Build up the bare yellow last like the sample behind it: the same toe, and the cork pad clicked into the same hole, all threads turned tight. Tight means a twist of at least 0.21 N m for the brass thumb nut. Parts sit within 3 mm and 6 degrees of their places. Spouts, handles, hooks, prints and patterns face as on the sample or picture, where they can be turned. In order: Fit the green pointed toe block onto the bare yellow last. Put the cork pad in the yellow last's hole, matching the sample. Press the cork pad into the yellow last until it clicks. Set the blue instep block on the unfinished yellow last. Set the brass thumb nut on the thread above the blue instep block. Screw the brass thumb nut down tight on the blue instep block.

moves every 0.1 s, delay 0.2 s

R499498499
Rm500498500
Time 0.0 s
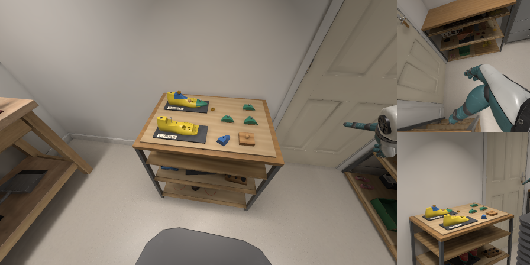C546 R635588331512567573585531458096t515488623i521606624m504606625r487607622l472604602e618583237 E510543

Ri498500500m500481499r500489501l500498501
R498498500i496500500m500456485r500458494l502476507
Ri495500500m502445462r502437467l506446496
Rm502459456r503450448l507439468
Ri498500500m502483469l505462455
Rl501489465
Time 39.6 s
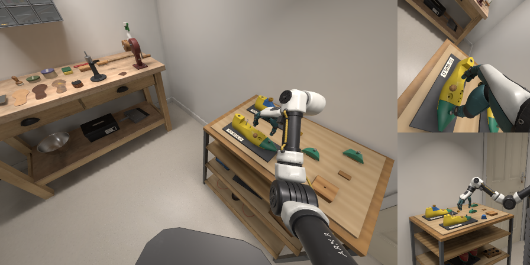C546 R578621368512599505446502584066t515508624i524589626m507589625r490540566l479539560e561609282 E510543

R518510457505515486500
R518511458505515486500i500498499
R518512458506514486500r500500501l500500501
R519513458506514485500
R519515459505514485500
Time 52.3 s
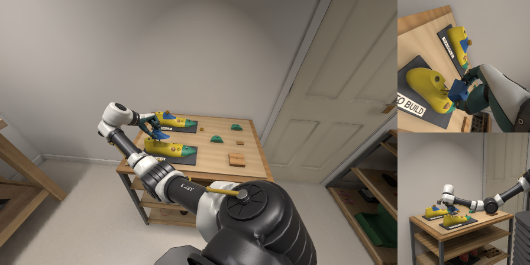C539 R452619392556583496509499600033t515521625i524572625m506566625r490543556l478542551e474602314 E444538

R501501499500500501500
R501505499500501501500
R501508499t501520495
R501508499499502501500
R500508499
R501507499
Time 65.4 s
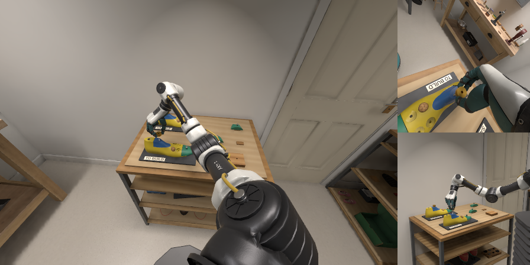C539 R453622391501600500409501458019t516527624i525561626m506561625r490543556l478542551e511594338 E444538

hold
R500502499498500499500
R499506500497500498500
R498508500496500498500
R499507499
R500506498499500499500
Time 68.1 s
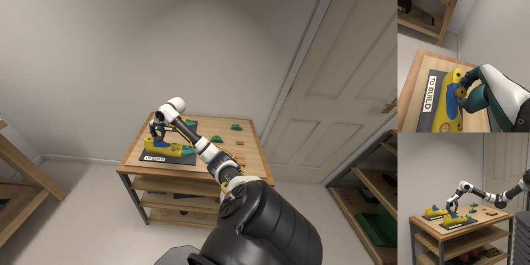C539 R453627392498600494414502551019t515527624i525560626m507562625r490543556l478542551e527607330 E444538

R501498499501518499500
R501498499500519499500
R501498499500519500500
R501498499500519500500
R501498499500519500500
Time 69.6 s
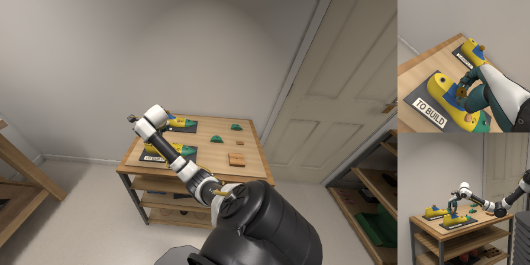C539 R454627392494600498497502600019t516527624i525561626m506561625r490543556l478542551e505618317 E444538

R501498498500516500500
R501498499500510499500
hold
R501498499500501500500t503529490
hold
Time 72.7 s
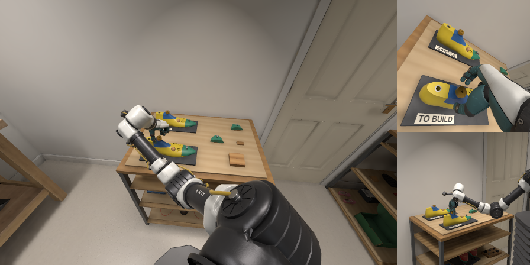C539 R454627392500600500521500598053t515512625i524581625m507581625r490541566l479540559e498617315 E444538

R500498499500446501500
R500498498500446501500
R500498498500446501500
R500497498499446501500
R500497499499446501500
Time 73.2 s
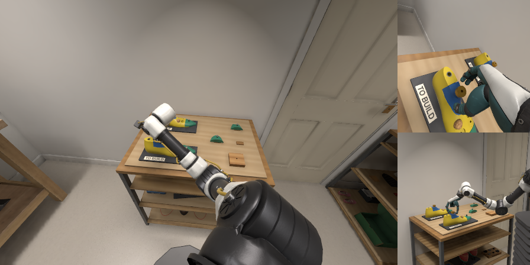C539 R454627392501600500443500582054t515512625i524581625m507581625r490541566l479539560e519615323 E444538

R500497500499446501500
R500498500499446501500
R499497499499446501500
R499497498500450501500
R499497498500466501500
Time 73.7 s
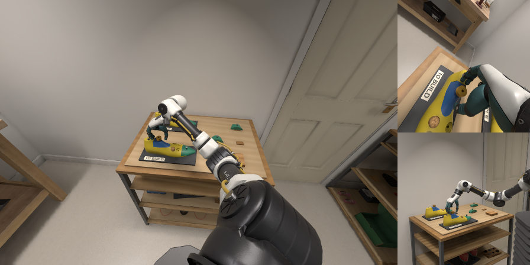C539 R453627392501600500400501496054t515512625i524581625m507581625r490541566l479539560e520601335 E444538

hold
R501498498500497500500
R502497498
hold
hold
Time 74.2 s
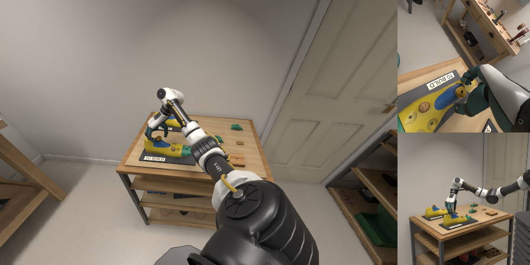C539 R453627392500600499409500457054t515512625i524581625m507581625r490541566l479539560e511596337 E444538

R492499495
R485499490
R486499483
R492499481
R491499482
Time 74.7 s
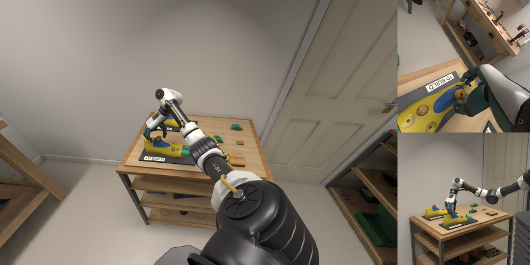C539 R450627390500600499409500458054t514512625i524581625m507581625r490541566l479539560e509597336 E444538

R486498487t502507500
R481498496t501509500
R480498504t499511499
R487498513t494512499
R495498518
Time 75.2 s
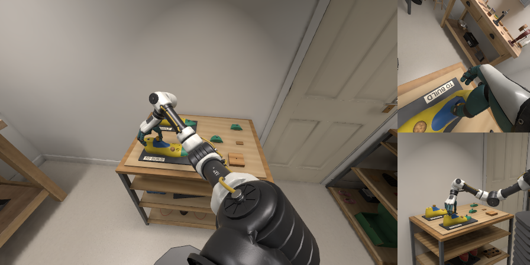C539 R445627385500600499409500458060t521506625i524581625m507581625r490541566l479539560e507600334 E444538

R507498519t488503500
R516499513t489496500
R522500503501500500500t492491501
R521500492t496487501
R514499483t501486502
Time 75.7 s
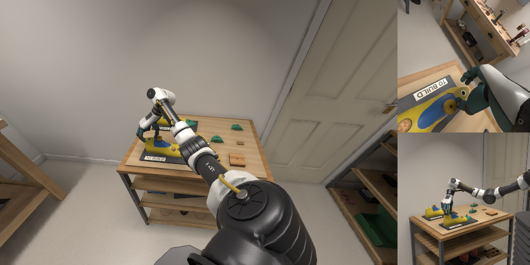C539 R445627392500600499409499458041t511525622i524581625m507581625r490541566l479539560e504594336 E444538

R505498479t508489502
R493498480t511496501
R485499486t511502501
R481499496t508507501
R481499505t504511501
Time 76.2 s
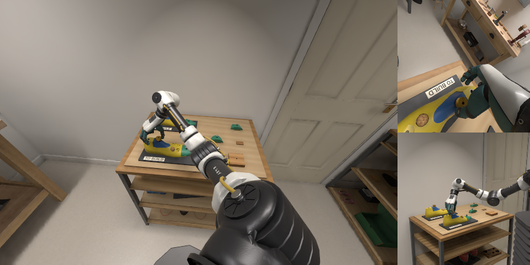C540 R447627385500600500409500458064t512502624i524581625m507581625r490541566l479539560e509600334 E444538

R487498513t498514500
R495498517t494514500
R505498517t487514500
R512498514t479513500
R515499507t474509500
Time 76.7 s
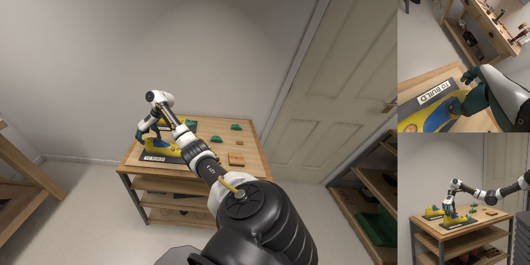C539 R443628389501600499409500459059t534507623i524581625m507581625r490541566l479539560e502596336 E444538

R515499498t472507500
R508499490t472503500
R500499484t478505498
R489498482t486506498
R483498486
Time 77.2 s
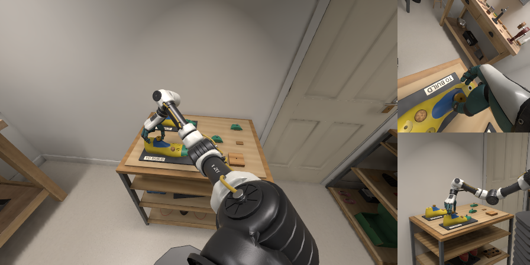C539 R449628388500600500409500459054t513512624i524581625m507581625r490541566l479539560e510599335 E444538

R478498495t496513499
R477498503t499520499
R481498510t498525499
R486498514t495529498
R495499513t491533497
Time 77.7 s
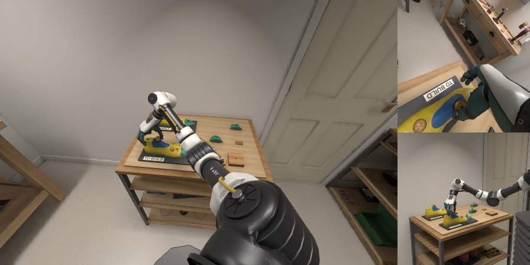C539 R444628387502600500408502460069t515497624i524581625m507581625r490541566l479539560e502598335 E444538

R503499507t497533497
R515499499t505513499
R519497494t506491502
R515497492t507484503
Rt510478504
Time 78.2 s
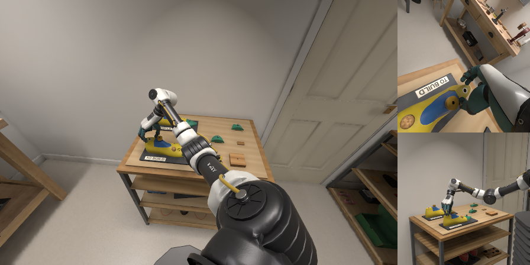C540 R446628391500600500409500458036t508530621i524581625m507581625r490541566l479539560e505595336 E444538

Rt515479503
Rt518489501
Rt511496500
R499499499t500503500
Rt495506500
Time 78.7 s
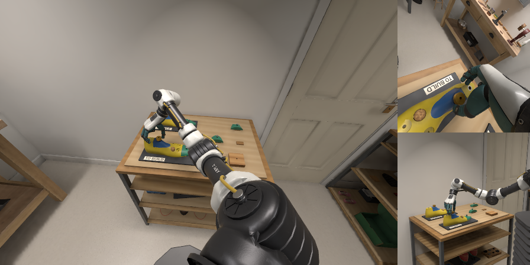C539 R449627390500600500409500458060t519506624i524581625m507581625r490541566l479539560e508597336 E444538

R499500500
R499499500t497504500
Rt497504500
Rt497505500
Rt497506500
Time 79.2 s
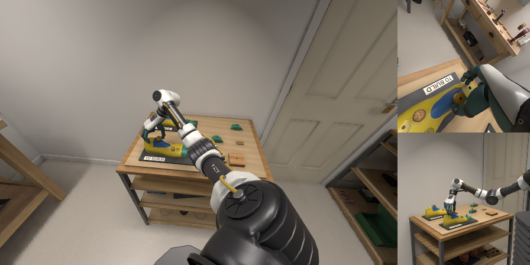C539 R449628390500600500409500458057t517509624i524581625m507581625r490541566l479539560e508597336 E444538

hold
R499499497t498506500
R499498490t498507500
R497498484
R491498482t500509500
R484498486t503511500
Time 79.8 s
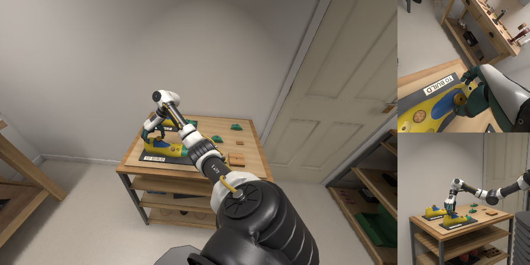C540 R449628388500600500409500458059t511507624i524581625m507581625r490541566l479539560e509599335 E444538

R479498494t503515500
R478498504t499518499
R485498513t492518499
R495499519t489512499
R508500517t491503499
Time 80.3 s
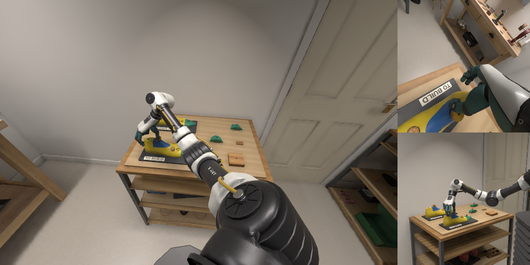C539 R441628388500600500409500459046t520520624i524581625m507581625r490541566l479539560e501597335 E444538

R516498510t497495500
R520497499t500490501
R518497490t502490501
R511498483t505490501
R503499479t509494501
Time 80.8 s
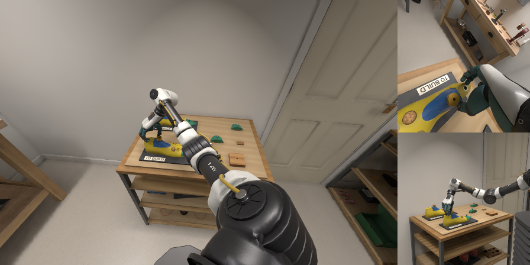C540 R448628391500600500409500458051t508515624i524581625m507581625r490541566l479539560e506596336 E444538

R492499480t510499500
R484498485t508504500
R480498495t505508500
R480498504t500511500
R486498512t495513500
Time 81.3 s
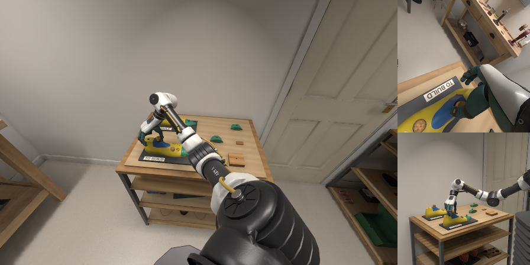C539 R445628385500600500409500458063t524503624i524581625m507581625r490541566l479539560e506600334 E444538

R494498517t493512501
R504498517t486511501
R512499515t481505501
R519500506t481494501
R521501497t481485502
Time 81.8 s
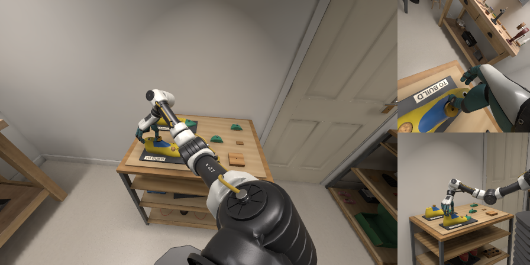C539 R443628391500600500409499459039t530527623i524581625m507581625r490541566l479539560e501595337 E444538

R518501493t486479502
Rt494475502
Rt502481501
Rt507493501
Rt509502501
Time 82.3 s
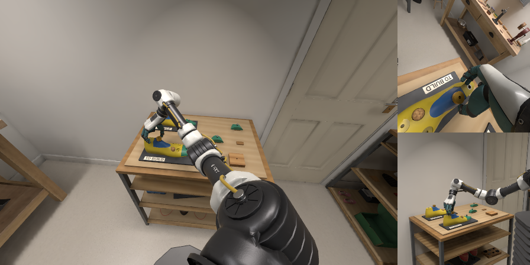C540 R449628390500600500409500458057t505509623i524581625m507581625r490541566l479539560e507597336 E444538

Rt508505500
Rt505505500
R501497498t503504500
R501497497t503505500
hold
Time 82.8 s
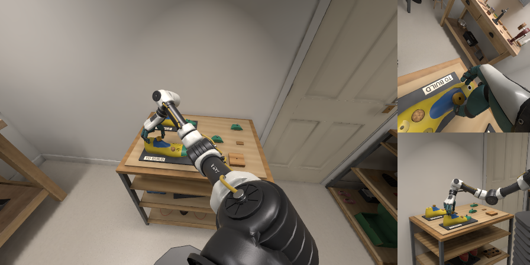C539 R449629390500600500409500458057t513509624i524581625m507581625r490541566l479539560e508597336 E444538

Rt503505500
Rt504506500
hold
R504497499t502502500i500489500m500489500
R512497503t502506500i500497500m500498500r500500499l500500499
R515497504t501511500i499497500m500498499r500500497l500500498
Rt501519498i499495499m499495498l501500497
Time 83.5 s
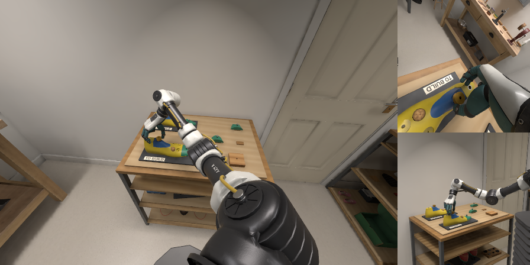C539 R451628391500600500409500458048t515512624i524574625m507575625r490541566l479539560e509597336 E444538

R503498500t501518497i499492499m499492498r500500497l501501497
Rt500502501i500496501m500497501r500500502l500500502
Rt499494501i501498501m500498502
Ri501497500m500498501
Ri500495500m500496500
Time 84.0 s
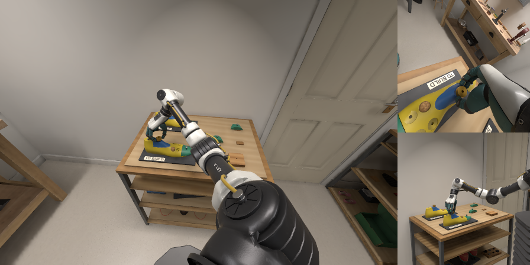C539 R453628392500600500409500458031t515524624i523570625m506571625r490540565l479539559e511596337 E444538

Ri500495500m500495500
Ri500496500m500496500
Ri500495500m500495500
Ri500499500m500495500
Ri499500500m500495500
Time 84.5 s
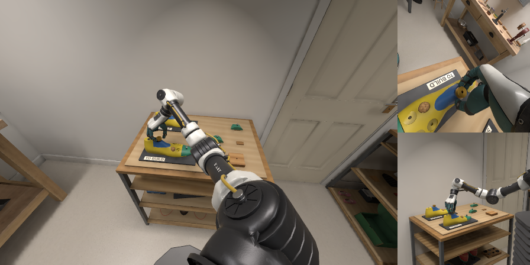C539 R453628392500600500409500458029t515521624i524564625m506565625r490541566l478539560e511596337 E444538

Rt500503500i499497499m500499499
Rt501510499i499494499m500497498r500500498l501500498
Rt501516497i499491498m500494497r500500497l501500497
Rt501515496i499490497m500493497r500500497
Rt501515497i499488497m500491497r500500497l501500497
Rr500500497
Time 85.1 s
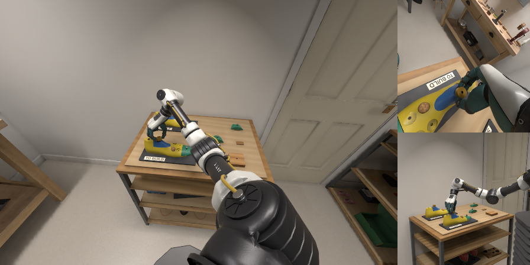C539 R453628392500600500409500458022t515526624i523563626m506562625r490541564l479539558e511596337 E444538

R501498499500511500500r500500497l501501498
R502499499500530499500t502515496r500500497l500500498
R502499499500547499500l500500498
R502499498500554500500r500501497l500500498
R501499498501555500500
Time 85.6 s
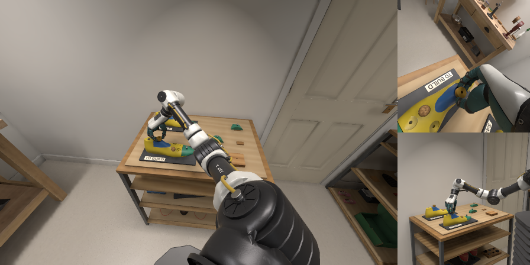C539 R453628392501600500402501481020t514526624i525561626m507561625r490540560l479539554e521601335 E444538

R501499498501556500500
R500499498500557500500t504514496i497489496m499491496r499501499l500501499
R500499497500558500500
R500499497500559500500
R500498497501558500500t503515496r500501499l500501499
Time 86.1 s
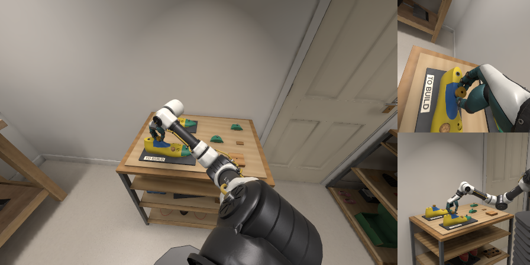C539 R453628392500600500420500560020t514526624i525562626m507562625r490541557l479540552e525611327 E444538

R500498497500558499500
R499498497500557499500
R499498497500558499500
R499498497500557499500
R498498497500550499500
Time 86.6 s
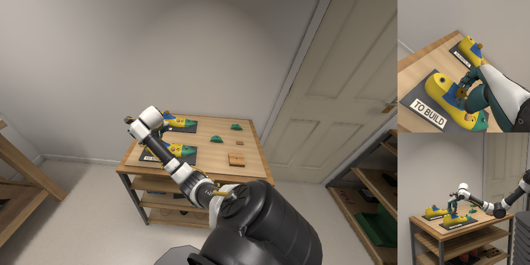C539 R453628392500600499505501600020t515526624i524561626m506561625r490543556l478541551e500617315 E444538

R498498497501530499500
R498498497501511500500
hold
hold
Rt502509498i499493498m500495498
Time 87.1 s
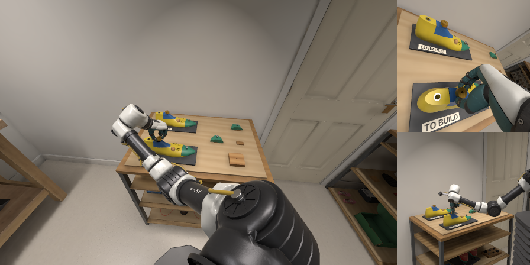C539 R454628392500600500564500577020t515526624i524562626m506561625r490543556l478541551e484610315 E444538

Rt500502500i500499500m500499500
Rt500498500i500502500m500502500
Rt500496500i500504500m500503500
R498498498t500495500i500504500m500504500
Rt500498500
Rt500501500
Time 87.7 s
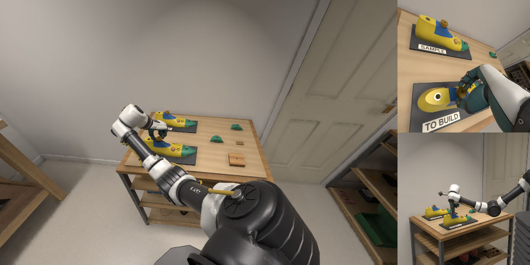C539 R453628392500600500564500577027t515523624i524565626m506565625r490543556l478541551e484610315 E444538

Rm500500499
R501498499500497500500
R501498498500490500500
R500499498500479500500
R500499498500464500500i499503499m500503500r500498503l501498502
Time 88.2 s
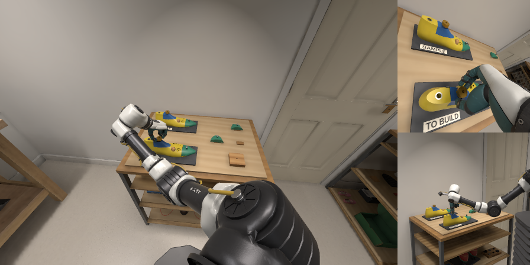C539 R453628392500600500560500580029t515523624i524567626m506567625r490543556l478541551e485611315 E444538

R501498499500452500500r500497503l501498503
R501498499500447500500r500498503
R501498499501446501500i500501500r500500502l500500504
R500498498500446501500r500501504l500500503
R500498498500446501500r500501504l500499503
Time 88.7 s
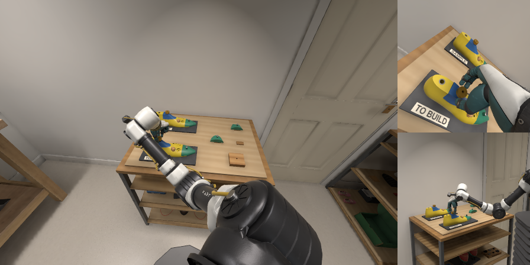C539 R453628392501600500498500600032t515523624i523570625m506570625r490540559l479539554e499618315 E444538

R500498498500447500500r500500504l501499502
R500498498500447500500l500500502
R500497499499446501500r500500502
R501498499499445501500l500500501
R501497500499446501500r500500501l500500501
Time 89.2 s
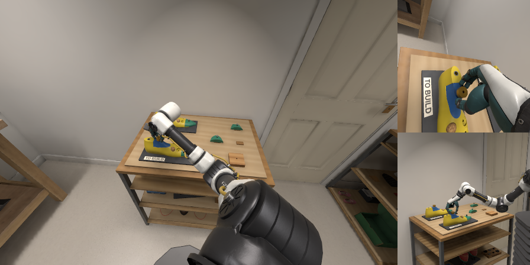C539 R453628391501600501420501560032t515523624i523570625m506570625r490540565l479539558e523613325 E444538

R501498500500447501500
R500497500500446501500
R500498498500453501500
R499497497500472500500
R500497497500490500500
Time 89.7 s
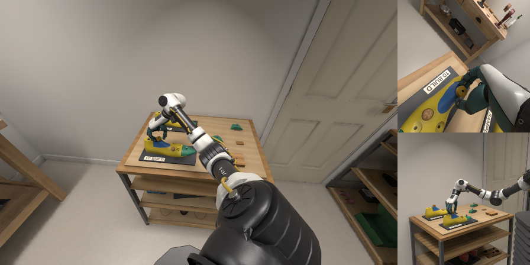C539 R453628392500600500404500473032t515523624i523570625m506570625r490541566l478539559e518600335 E444538

hold
Rt500504500i500495500m500496500
hold
R500499499t500504501i500495500m500496501
Rt500499500i500495500m500496500
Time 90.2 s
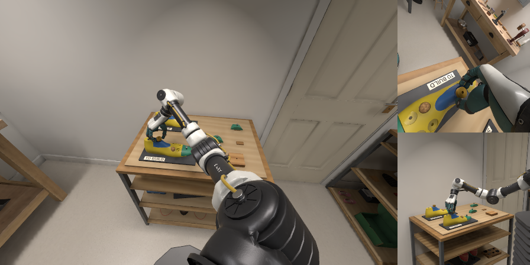C539 R453628392500600500409500458026t515526624i523567625m506567625r490541566l478539559e511596337 E444538

Ri500495500m500496500
Ri500499500m500495500
Rm500495500
Rt500504499i500497499m500500499
Rt501511498i499493498m500497498r500500498l501501499
Rt501516496i499491498m500495497r500500497l501501497
R501498499500508500500t501512497i499493498
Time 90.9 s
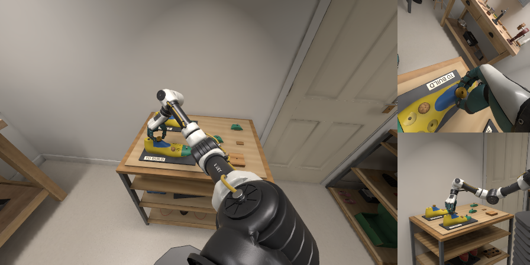C539 R453628392500600500409500458023t515525624i524563625m506562625r490541566l478539559e511596337 E444538

R501498499500526500500r500500497l501500498
R501498499500544499500t501511498r500500497l500500498
R501498498500552500500t501512498i498492498m500494498l500500498
R501498498501555500500t502514497i498491497m500493497r500500497l500500498
R500498498501556500500t503516496i498490497m500492497l500501498
